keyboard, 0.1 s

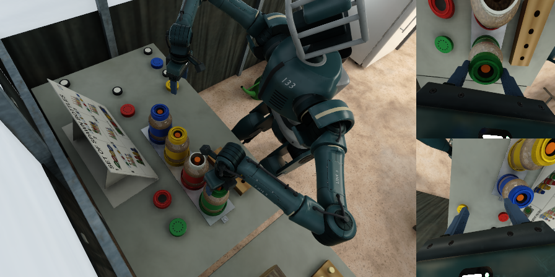R -16 754 692, 1 100 1, -39 1 -92, 76. L 134 825 325, 0 100 0, 85 0 52, 66. Base. Camera 996, 10 85 52, 99 -12 0

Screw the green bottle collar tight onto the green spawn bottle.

L> e12 x16
